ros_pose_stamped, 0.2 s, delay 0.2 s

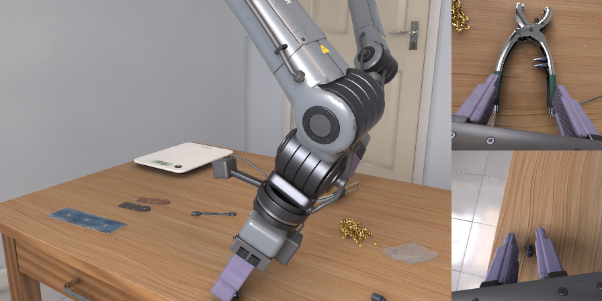R 255 -416 22, -49 -9 -86, -19 98 0, 26. L 251 28 37, -20 -63 -75, -95 31 0, 72. Base. Camera 525 -923 366, -46 85 -27, 88 47 -1
right_pose: {position: {x: 0.2546, y: -0.4163, z: 0.0218}, orientation: {x: 0.095, y: -0.961, z: 0.023, w: 0.259}}
right_gripper: {position: 0.0258}
left_pose: {position: {x: 0.2515, y: 0.0279, z: 0.0365}, orientation: {x: 0.551, y: -0.757, z: 0.206, w: 0.284}}
left_gripper: {position: 0.0720}
base: {forward: 0.0000, left: 0.0000, turn_left: 0.000}

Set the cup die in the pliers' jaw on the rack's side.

right_pose: {position: {x: 0.2543, y: -0.4166, z: 0.0193}, orientation: {x: 0.095, y: -0.961, z: 0.024, w: 0.259}}
right_gripper: {position: 0.0000}
left_pose: {position: {x: 0.2502, y: 0.0290, z: 0.0314}, orientation: {x: 0.551, y: -0.757, z: 0.206, w: 0.284}}
base: {forward: -0.0002, left: 0.0000, turn_left: 0.000}
